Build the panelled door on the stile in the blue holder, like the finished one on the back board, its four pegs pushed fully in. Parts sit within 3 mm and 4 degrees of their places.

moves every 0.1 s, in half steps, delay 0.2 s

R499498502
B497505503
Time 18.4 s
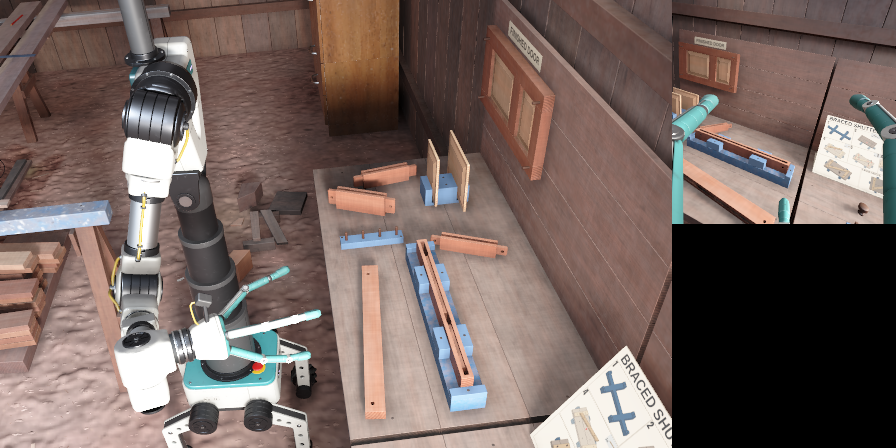C538 R473709455592508539535531412175t500404700i583548700m417548700e377736506

B490516511
B482528521
R496490516 B477535526
B479533523
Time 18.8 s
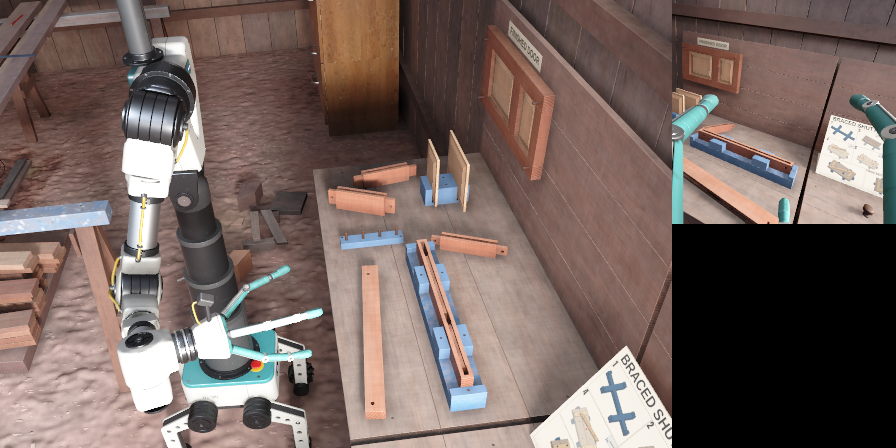C538 R474710461591507542538532413175t500404700i583548700m417548700e375736511

B486521515
hold
hold
hold
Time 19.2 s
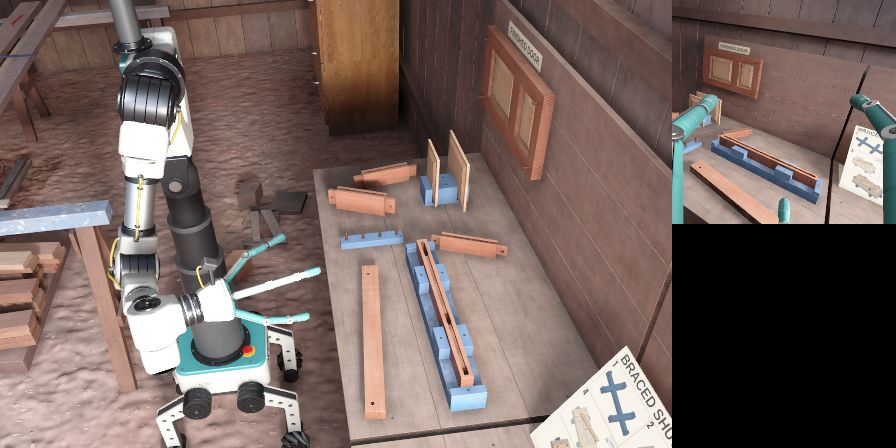C538 R471708481589508546542530414175t500404700i583548700m417548700e372736520

hold
hold
hold
hold
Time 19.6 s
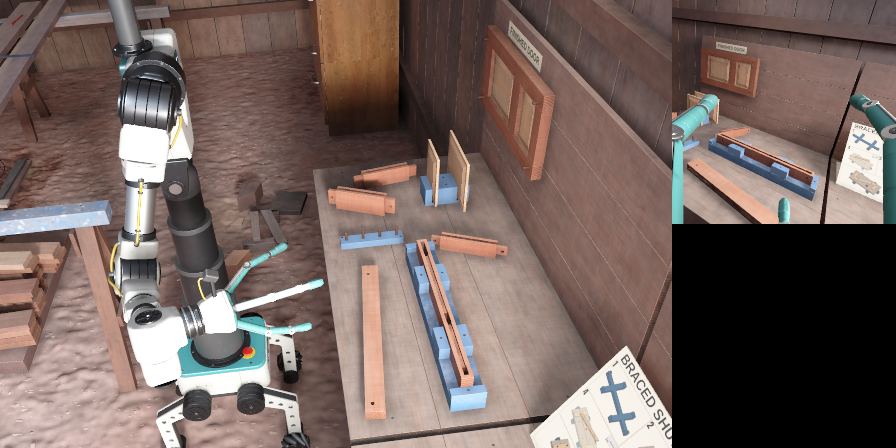C538 R472710474588507546542532415175t500404700i583548700m417548700e373736518

hold
hold
hold
hold
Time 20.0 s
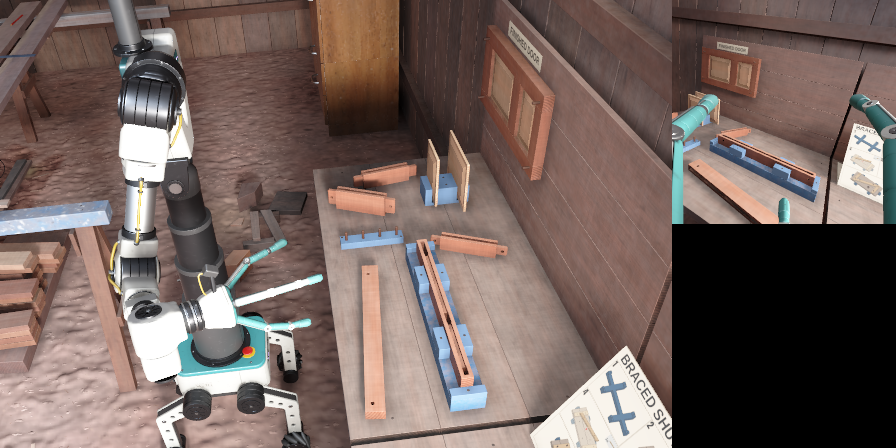C538 R472709477589507546542531415175t500404700i583548700m417548700e372736519

R499502502e491498490 B500500500
R499514502e467502484
R499532504e451512478
R499548504e449522477
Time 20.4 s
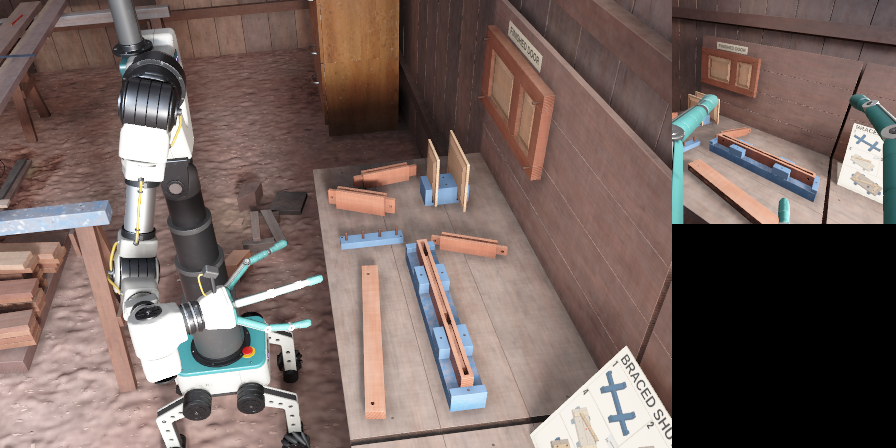C538 R472710476589507546542531415175t500404700i583548700m417548700e370736519

R499552502e457528478
R501544503e465528479
R501526503e473514482
Re484504486
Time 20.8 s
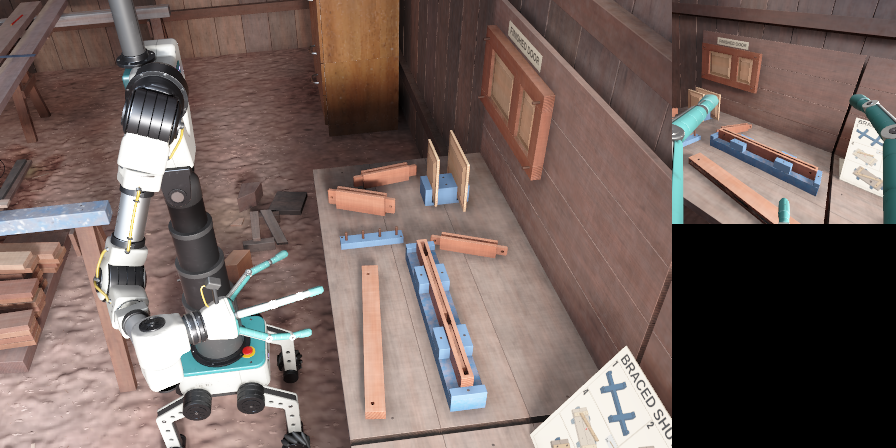C538 R472719476588507546542531415175t500404700i583548700m417548700e362741516

hold
hold
R502502518525498502500t500502500i499499500m501499500
R504504531551496506500t500507500i494497500m506497500
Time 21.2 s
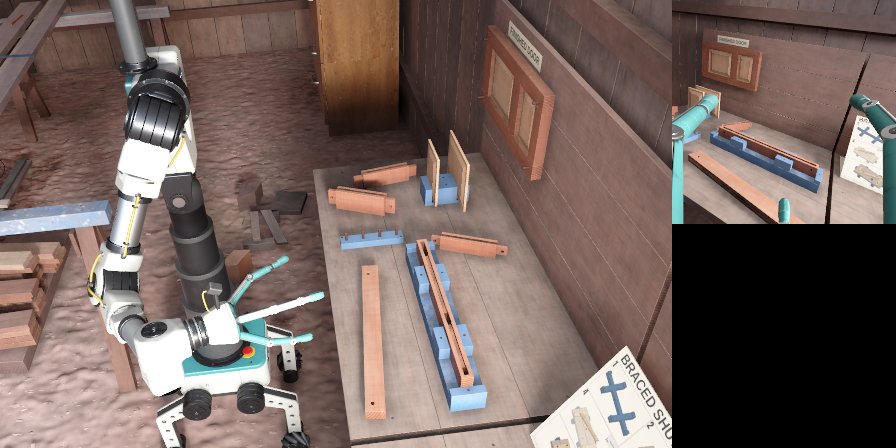C538 R472720476589507546542531415175t500404700i583548700m417548700e360741514

R509504539572496507500t500512500i490494500m510494500
R515500535576496506500t500511500i490495500m510495500
R522496529576498506500t500511500i491495500m509495500
R528494523576500506500t500511500i491495500m509495500
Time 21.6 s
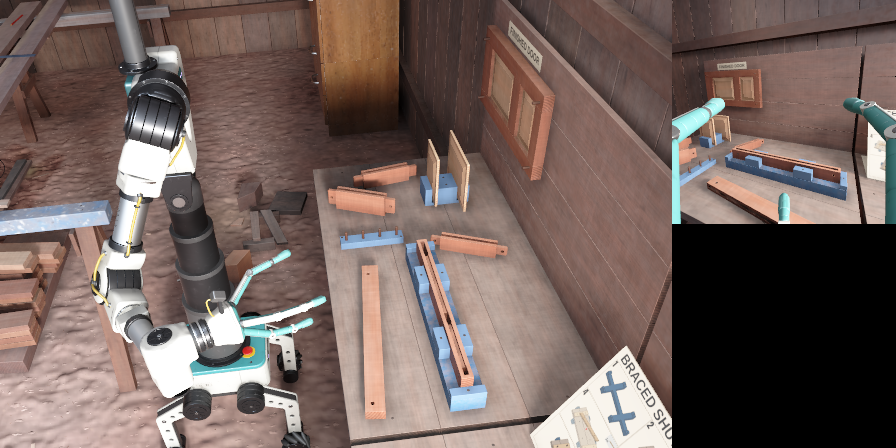C538 R473720481588494548542560432155t500416700i573542700m427542700e361744520

R534494518576500506500t500511500i491494500m509494500
R540494514576502506500t500511500i491494500m509494500
R545496510576502506500t500511500i491494500m509494500
R550498507578502509500t500511500i490495500m510495500
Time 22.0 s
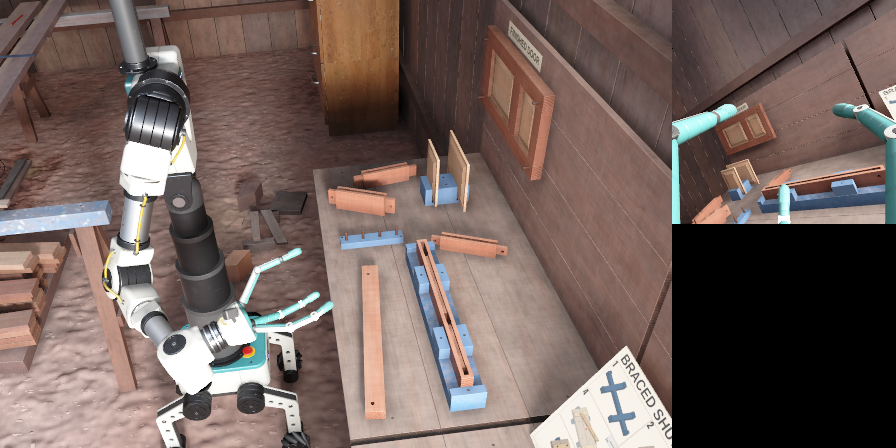C538 R479718484588476541539585466127t500431700i561535700m439535700e364747528

R555500507578500509500t500511500i490495500m510495500
R559504508578500509500t500511500i490495500m510495500
R564510512577500511500t500511500i490494500m510494500
R569514514576500512500t500512500i490494500m510494500
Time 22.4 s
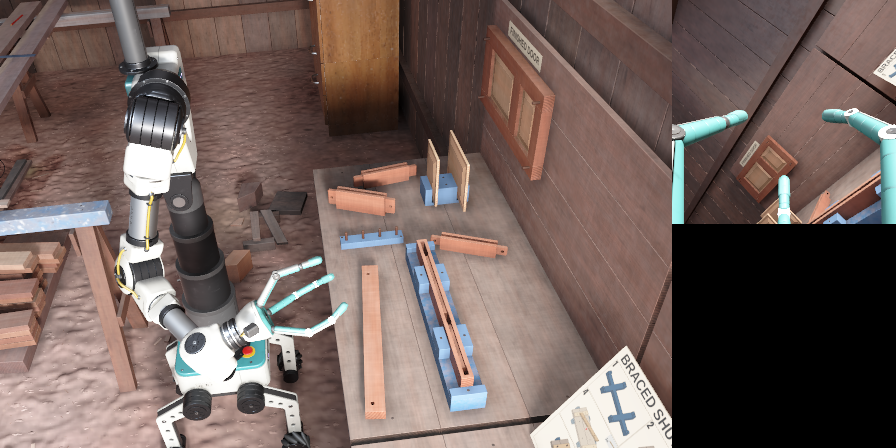C538 R488717484590465527534594508097t500446700i548528700m452528700e368750536

R574518520576500514500t500512500i490494500m510494500
R577522528576498514500t500511500i490494500m510494500
R580526537575496516500t500505500i496497500m505497500
R583530547574494518500t500503500i495497500m505497500
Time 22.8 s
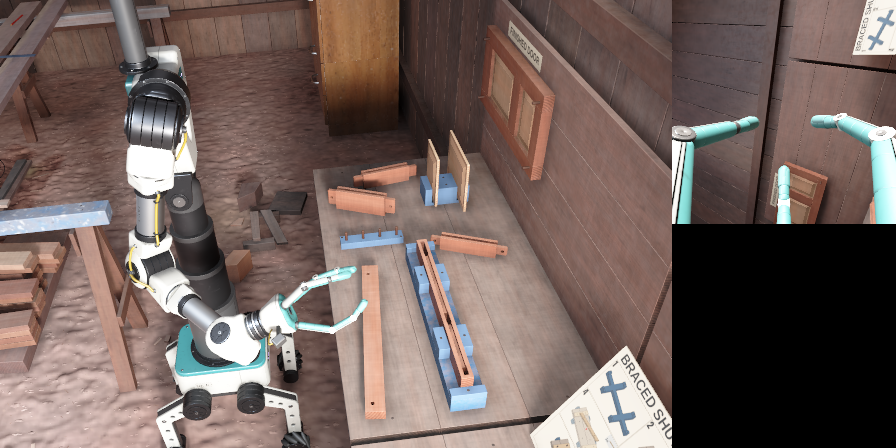C538 R501721486592463511527583549067t500462700i535520700m465520700e372752544

R585532558574492520500t500505499i494497499m506497499
R586534569573492522500t500501500i498499500m502499500
R587536582572490524500t500499500
R586538597571488528500i501501500
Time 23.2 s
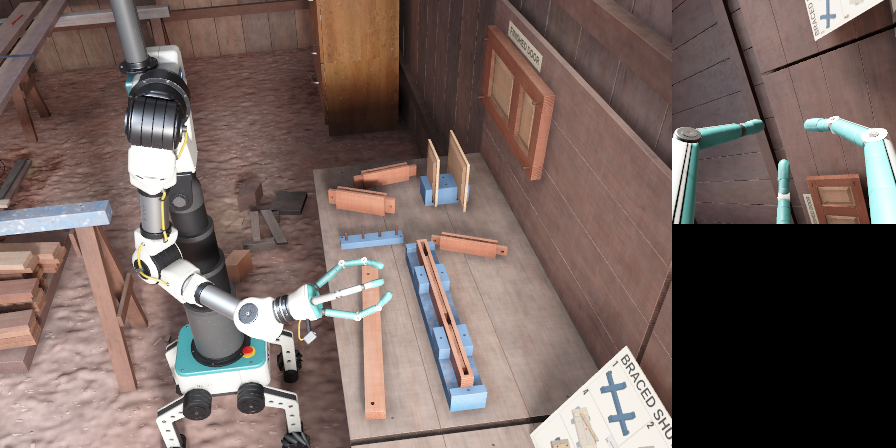C538 R516727494596472500516555582055t500467699i530517699m471517699e375753548

R587538614570486529500
R581536629567484532500
R575534641563482533500
R565532651557482535500
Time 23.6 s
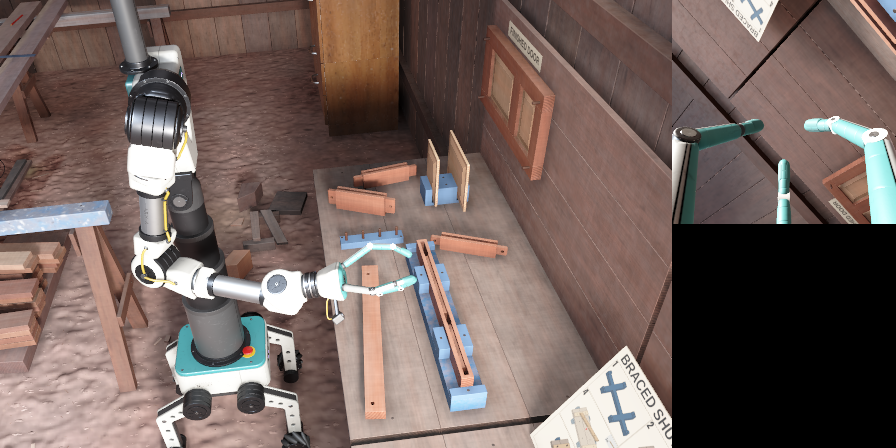C538 R532735512599488499503518598058t500465700i531518699m469518700e375752540

R553532655553482536500
R543530660548482538500
R531530662543480541500
R522526665538480541500e612470425
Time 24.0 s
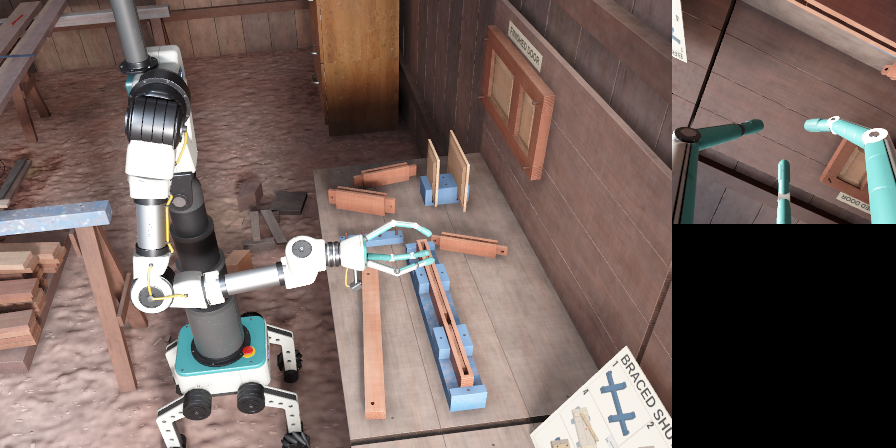C538 R542741539599507508493485599058t500465700i531518699m469518700e384747513

R510524667531480543500e609480463
R499520670527482544500e606490493
R490516671522482544500e603494514
R480516669519484543500e598500535
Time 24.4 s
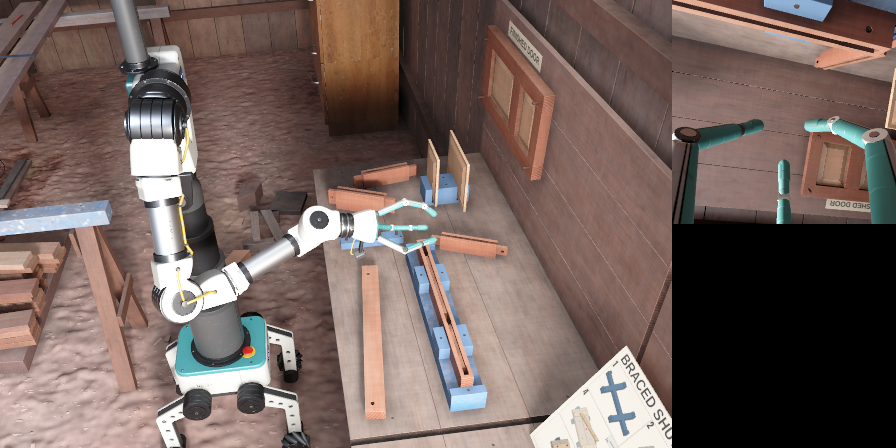C538 R545747568594527522489462592058t500465700i531518699m469518700e402744505

R470516668514486543500
R458516665508488543500
R446518661503490546500
R437518658496492545500
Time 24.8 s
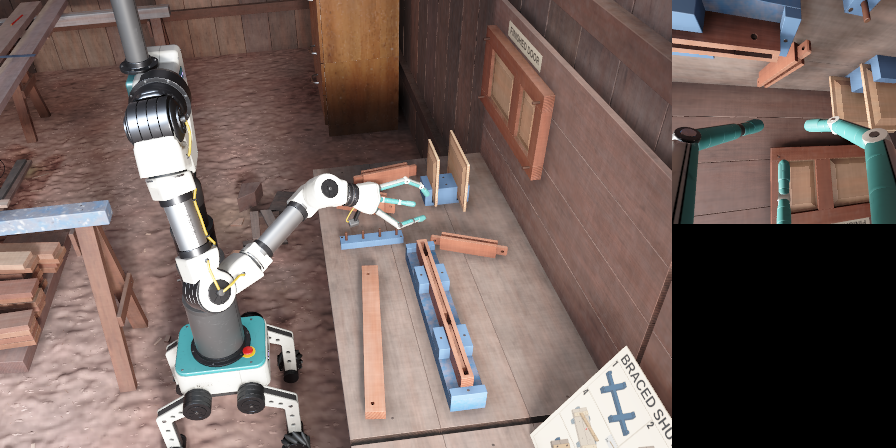C538 R540752597582547533493451587058t500465700i531518699m469518700e418745515

R426520654490496545500
R416522651483502543500
R406526645473508539500
R394526641465514532500
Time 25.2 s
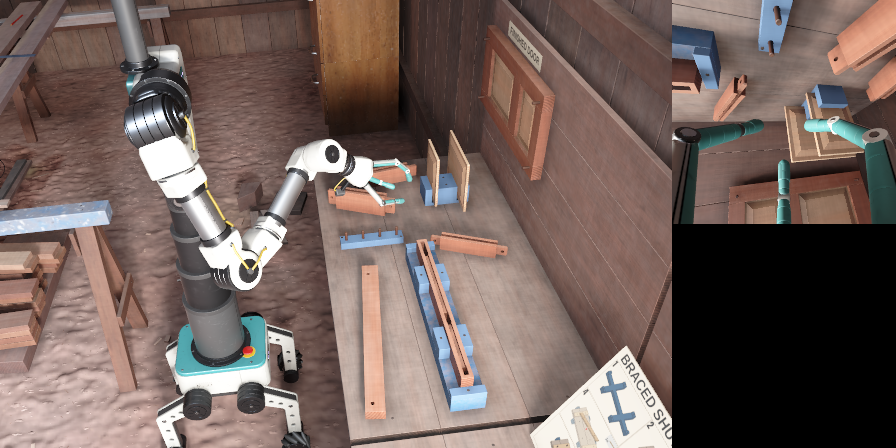C538 R528757624566568532504454589058t500465700i531518699m469518700e429747537

R386526635456522522500
R381528630450528510500
R389530620449528494500
R407538605453526483500
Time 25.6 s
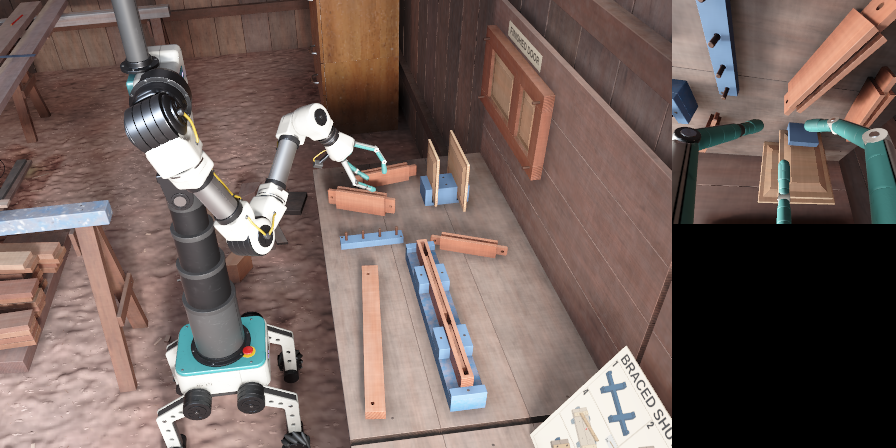C538 R508764646557582507520478596058t500465700i531518699m469518700e432745568

R440550574464518483500
R469560544477510487500
R487550519
R495526507496502499500
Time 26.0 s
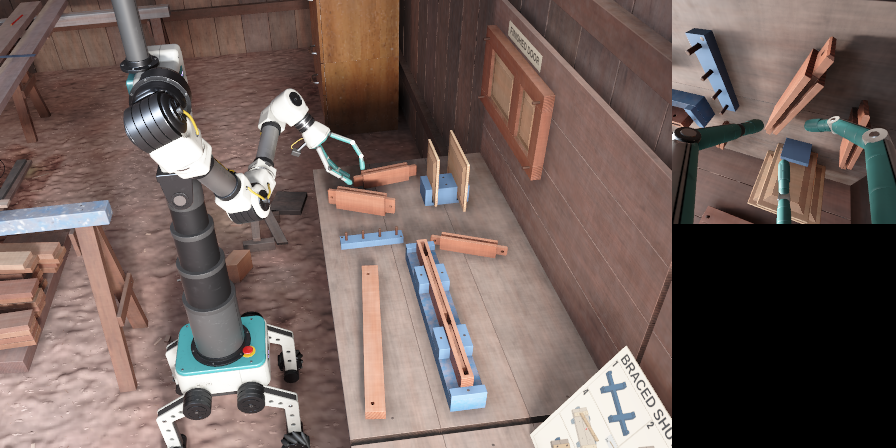C538 R497771659563575481531499595058t500465700i531518699m469518700e427740589

R497508501500500500500
hold
hold
R506516496
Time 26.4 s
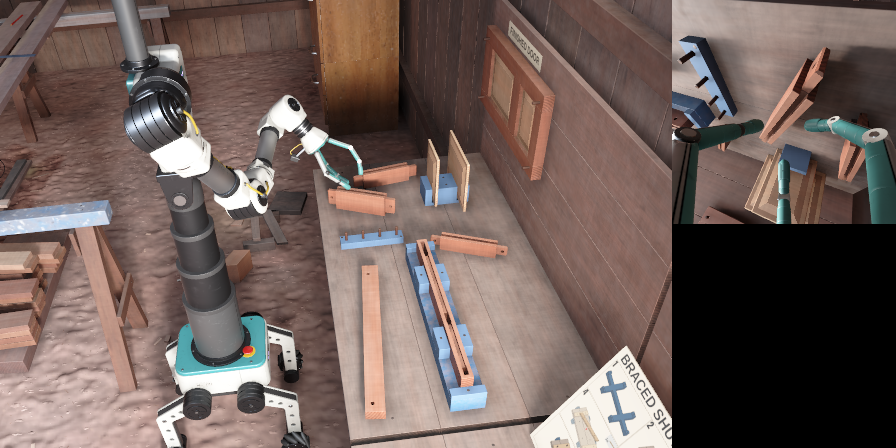C538 R496775659564574479531500595058t500465700i531518699m469518700e427740590

R511532493
R516544491
R515544493
R515542495
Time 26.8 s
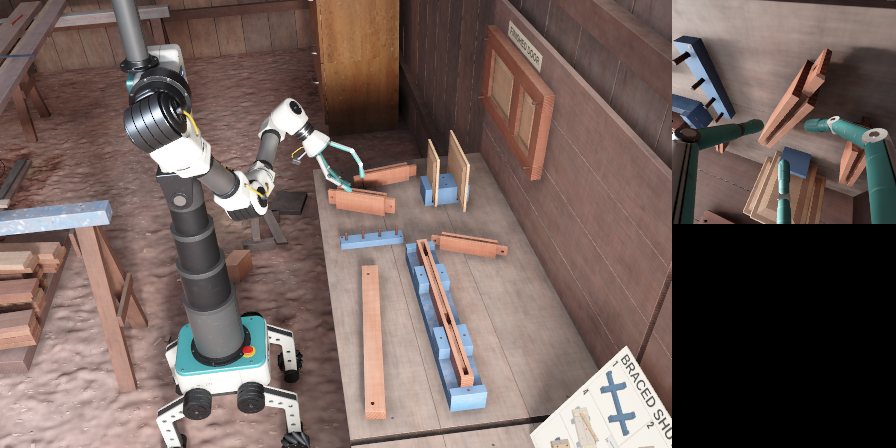C538 R498779658564574479531500595058t500465700i531518699m469518700e427740588

R513540494
R512536496
R512534496
R510526497
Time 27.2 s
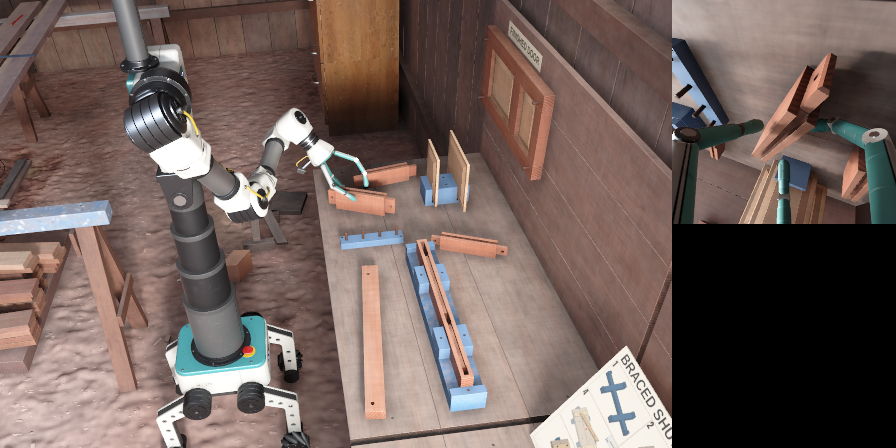C538 R501787657563574479531500595058t500465700i531518699m469518700e427741587

R505518498
R503508499
hold
hold
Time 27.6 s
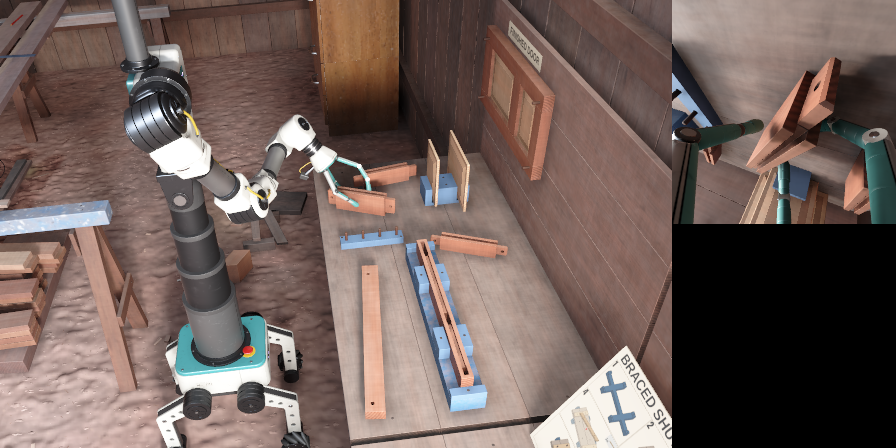C538 R502791657564574479531500595058t500465700i531518699m469518700e427741587

Rt500503500i498498500m503498500
Rt500505500i496497500m505497500
Rt500505500
Rt500505500i496498500m505497500
Rt500505500i496498500m505497500
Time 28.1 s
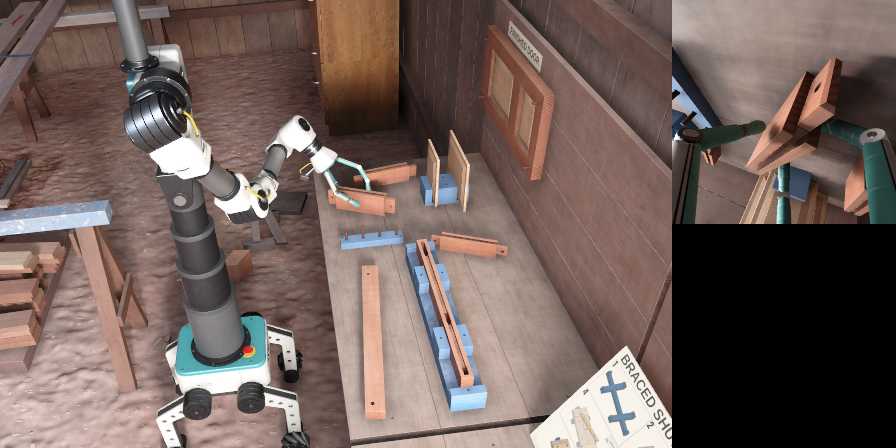C538 R502791657564574479531500595049t500469700i527516699m474515700e427741587

Rt500505500i496498500m505497500
Rt500505500i496498500m505497500
Rt500500499i496498500m505497500
Ri496498500m505497499
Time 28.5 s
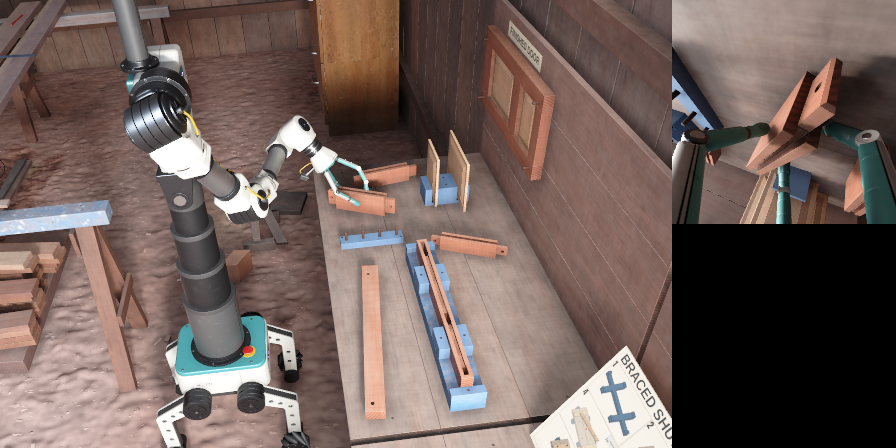C538 R502791657564574479531500595038t500474700i523513699m479512700e427741587

Rt500499500i496497500m500499499
Rt500499500i496497500
Ri496497500
Ri496497500
Ri495497500
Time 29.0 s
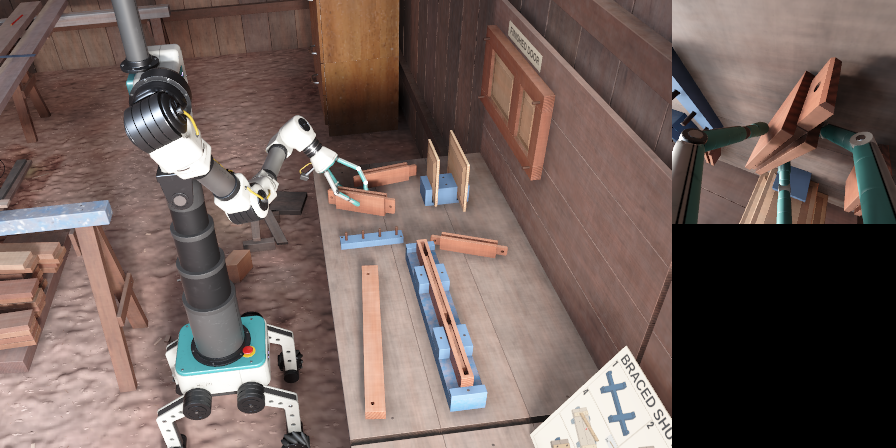C538 R502791657564574479531500595035t500471699i517511700m481511699e427741587

Rt500506498i493496497m507496498
Rt500518495i482488492m520488493
Rt500528491i472481485m531482486
Rt500530490i475479486m525482487
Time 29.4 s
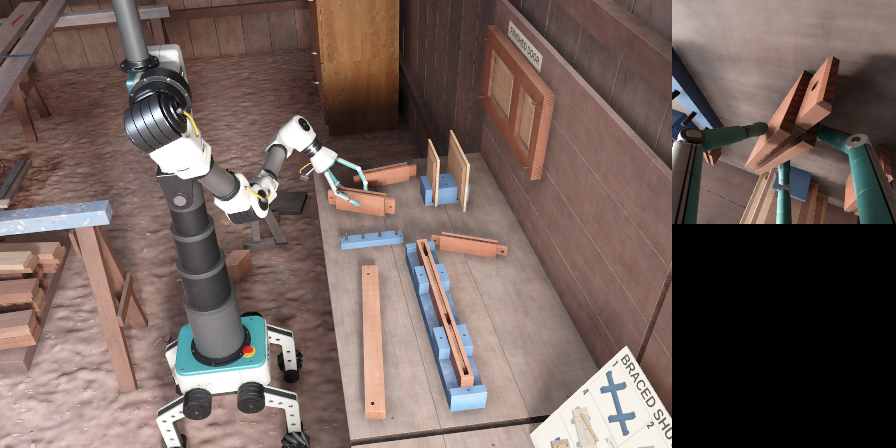C538 R502791657564574479531500595024t500473699i509509698m488509697e427741587

Rt500533489i481478489m516481491
Rt500532490i482477489m514480492
Rt500530490i483476488m514479491
Ri484475488
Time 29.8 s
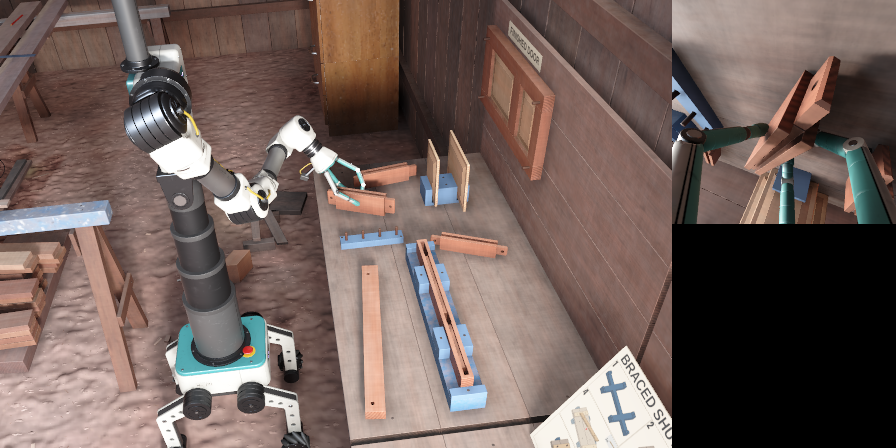C538 R502791657564574479531500595017t500473698i504508696m495508696e427741587

Rm513479491
Rt500531490i485475489m512478491
hold
Ri487474489m511478492
hold
R496496501i488473490m509478492
Re508500496
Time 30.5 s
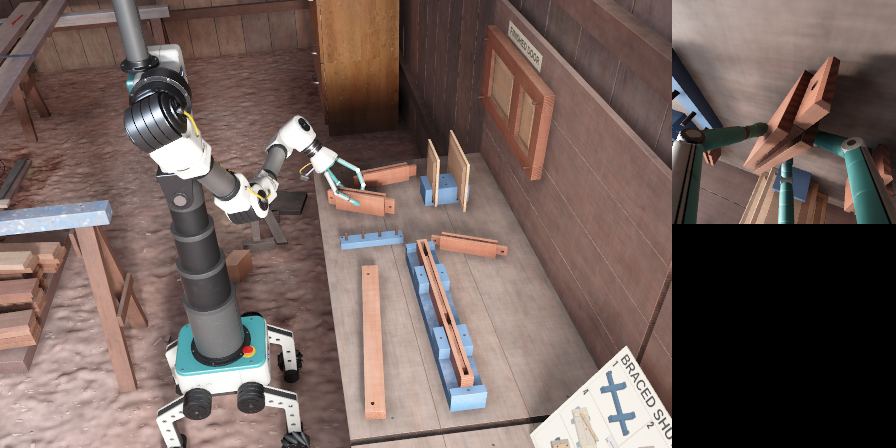C538 R502791657564574479531500595016t500472698i504507696m495507696e427741587

Ri490473490m507478492
hold
Rt500533489i492473490m506478493
R497496501
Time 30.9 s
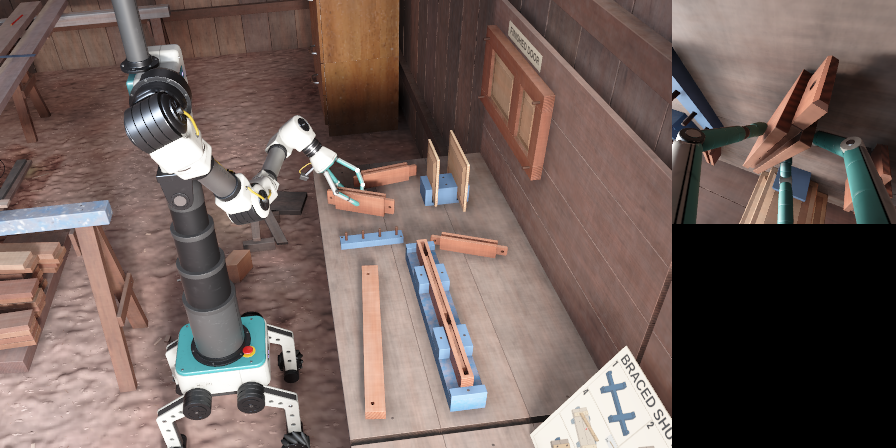C538 R502791657564574479531500595016t500471699i504506697m495506696e428741586

Ri492474491m505477493
R498480499502500501500
R498454499504500499500
R503430491514502497500
R511418474525506494500
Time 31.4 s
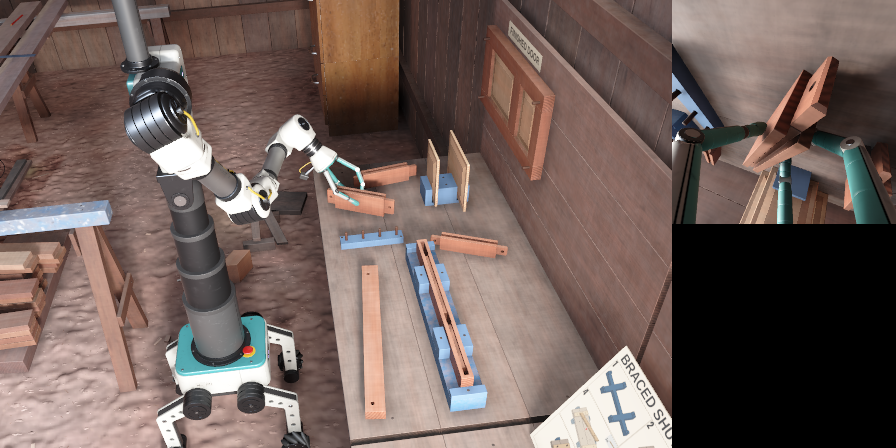C538 R502788657563575480531499595016t500471699i504505697m494505696e428741586

R523420455538510495500
R531424437544512495500
R538432429546512495500
R540438425547512498500
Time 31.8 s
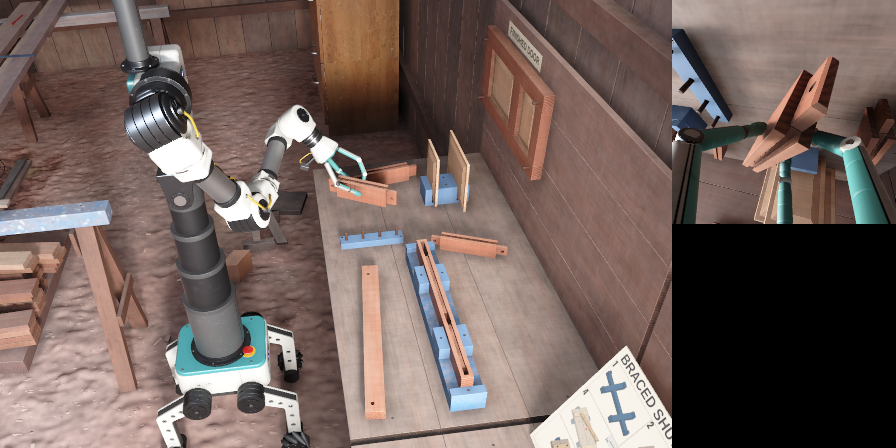C538 R506775652565576492535480591016t500470699i504505697m494505696e428745576

R542440424546512502500
R543444422545514505500e494512428
R545446423543514509500
R544448424544514514500
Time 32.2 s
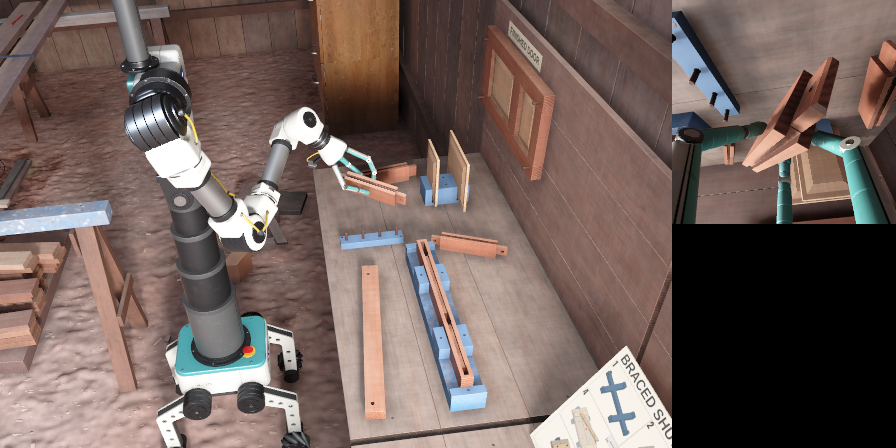C538 R513765640564576509542456579016t500470699i504505697m494505696e426748562

R544450424543514517500
R545452427542514519500t500535488i493476491m505478493
R545456427539514522500
R545458427537514526500
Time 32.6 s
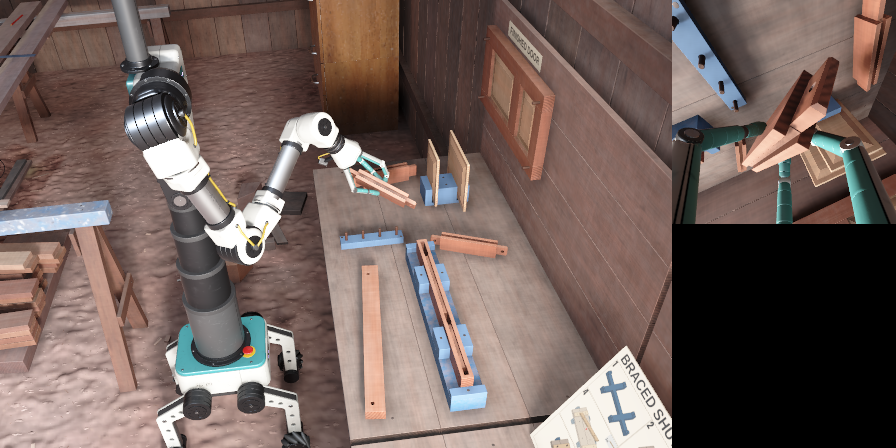C538 R521757627557578524553442562016t500470699i504505696m494505696e426749555

R545458427535514527500
R545460427533514531500
R545460429533514533500
R544462431530512536500
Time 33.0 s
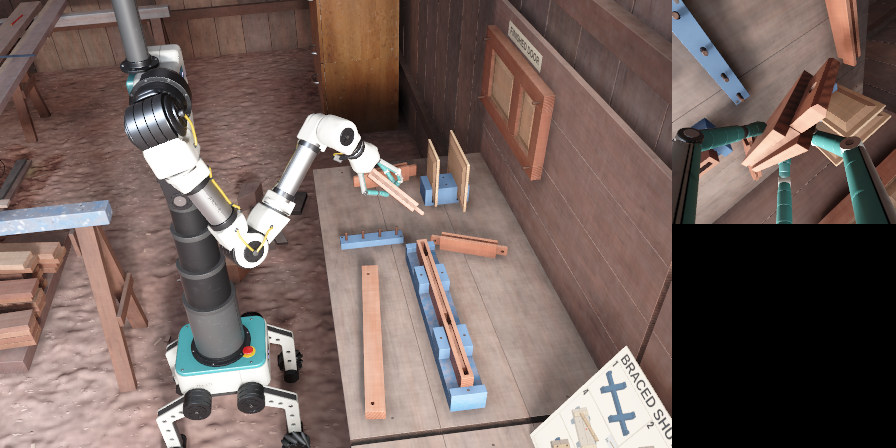C538 R528751615547580538567440544016t500470699i503505696m494504696e430748553

R544464431527512537500
R543466433526510539500t500536488i494476492e577460475
R545468433524510540500e582454444
R546470431523510542500e584446420
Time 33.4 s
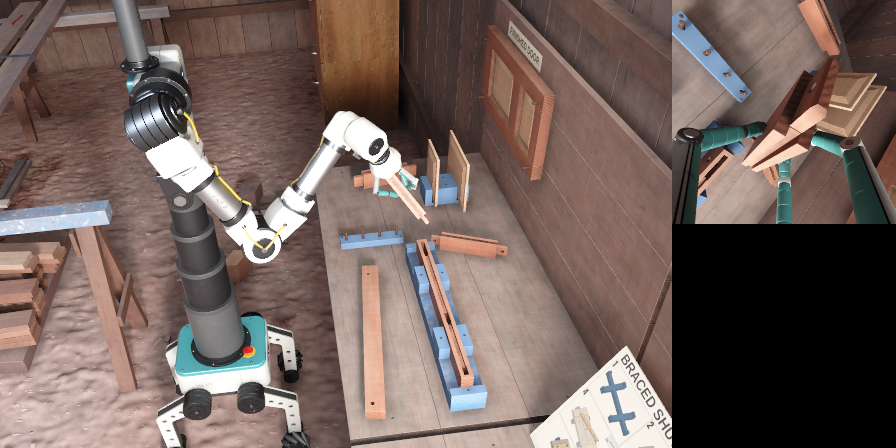C538 R535745604532581549582451529016t500470699i503505696m494504696e441742553

R546474431521510543500e580438412
R543476433519508543500e575432410
R542484436516508544500e570426412
R541494438515508546500e566420417
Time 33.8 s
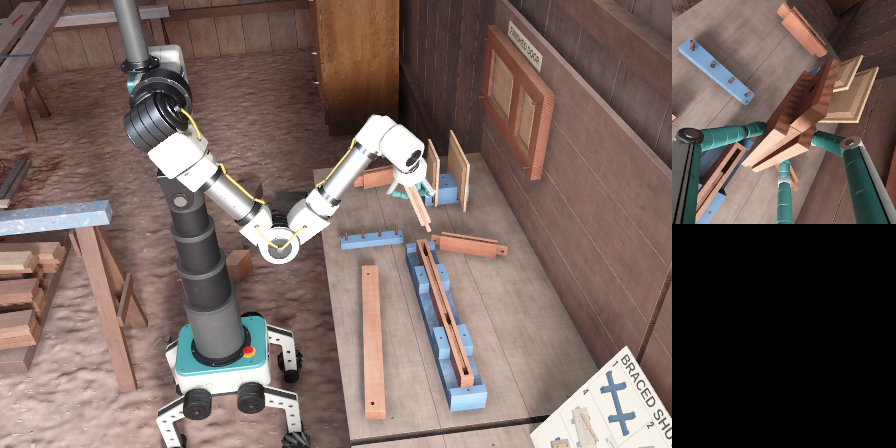C538 R542742593514580558594471519016t500470699i503505696m494504696e455732539

R533510448514506543500e553426430
R524532464511504536500e538442448
R511536481508504524500e520464467
R503526492e511482483
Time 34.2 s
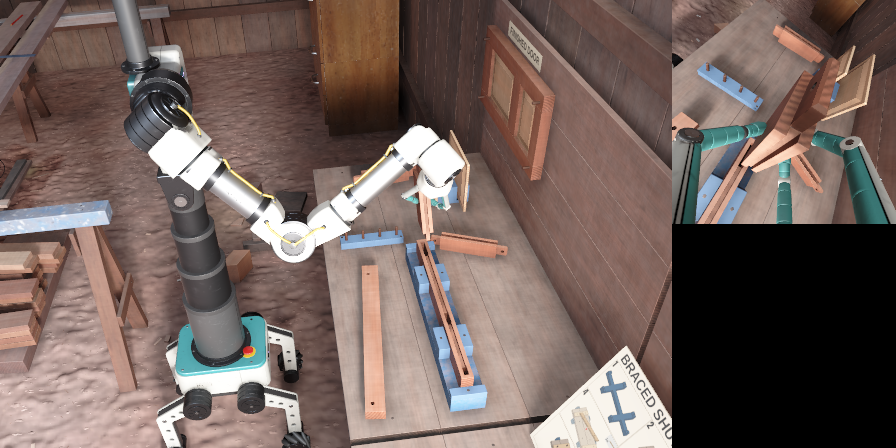C538 R548743584495576565599494514016t500470699i503505696m494505696e465720527

R498508499501502504500
hold
hold
hold
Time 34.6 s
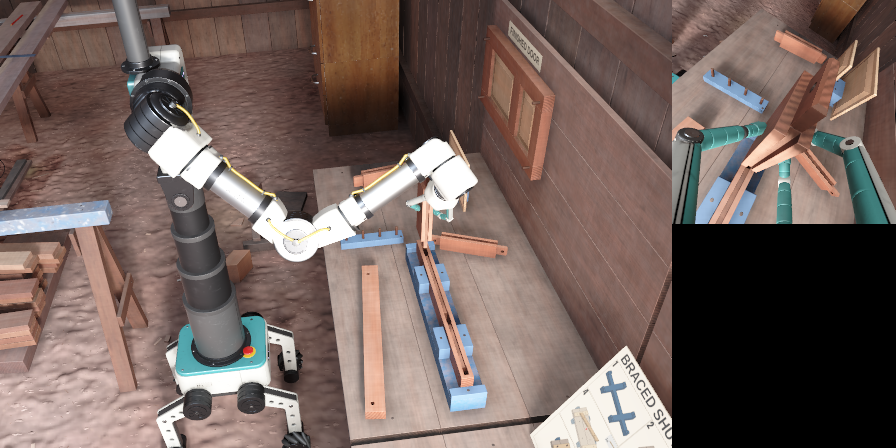C538 R548747583492574566599500512016t500470699i503505696m493505696e466718525

hold
Rt500536487i495476493m505479494
R497498503
hold
hold
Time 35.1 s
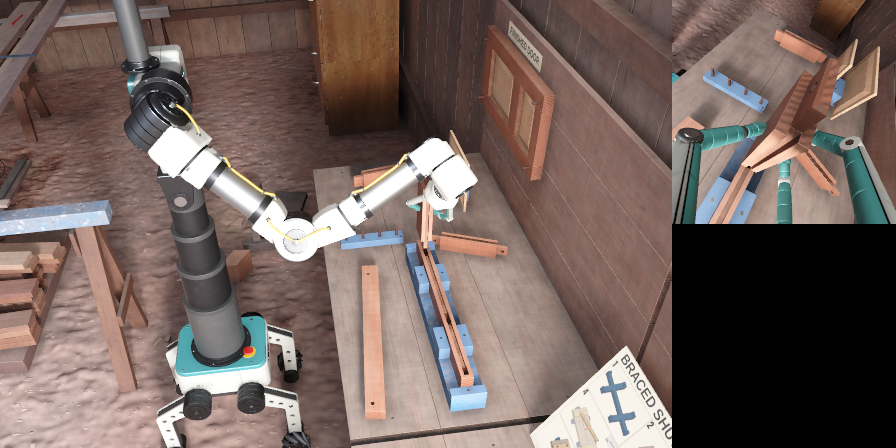C538 R548747583492575566599500512016t500470698i503505697m493505696e466718525

hold
R497496501501498496500
R495498502500496494500e500494483
R496504501
R496510501e498492476
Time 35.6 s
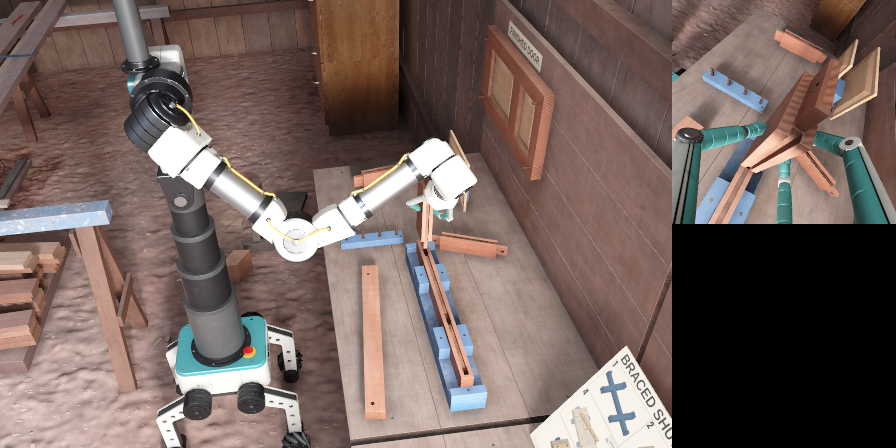C538 R548747583492575566599498513016t500470698i503505697m493505696e465719524

R497514501
R497516501
R496510505
R495506507
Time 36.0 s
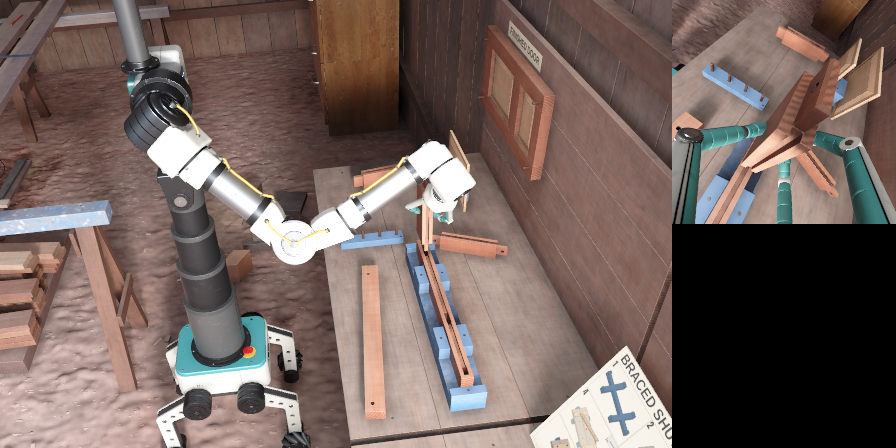C538 R548750583493575566599497514016t500470698i503505697m493505696e465718521

R497506501506500500500
R499510491511500500500
R500520483515500501500
R500524481515500501500
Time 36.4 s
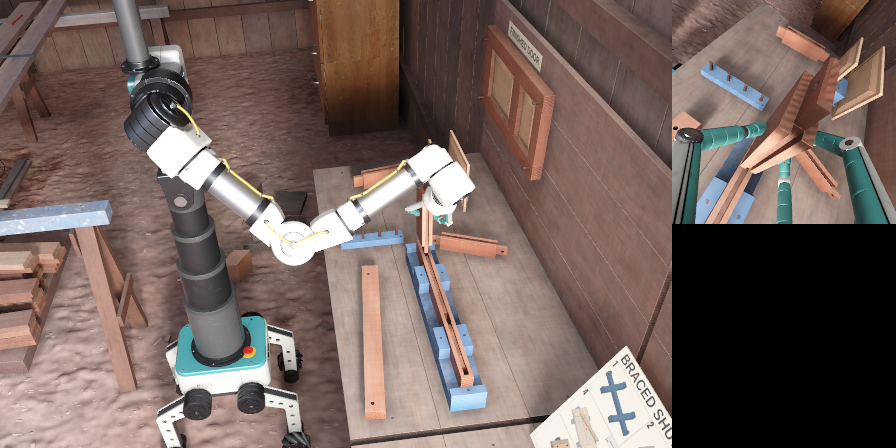C538 R548752583493573568599497514016t500471698i503505697m493505696e464719521

R498526487512500502500
R498524493
R497520497
R496514499
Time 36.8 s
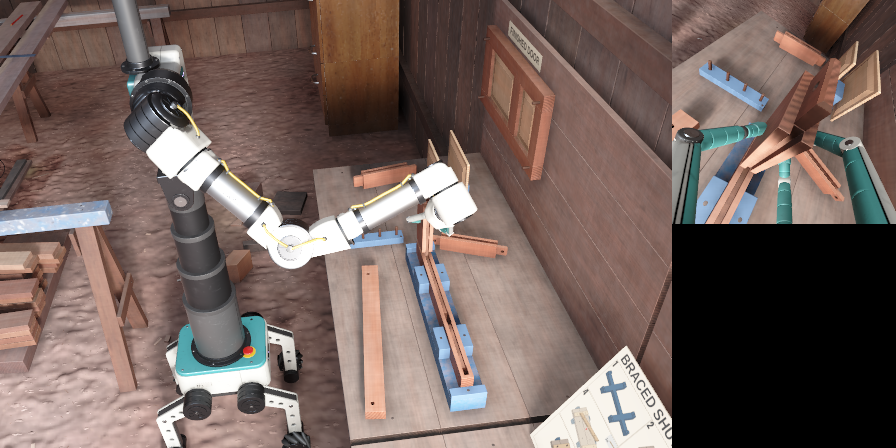C538 R548756580492568573599497514016t500471698i503505697m493505696e463720521

hold
hold
hold
R499502504500500500500t500528492i492487495m508490496
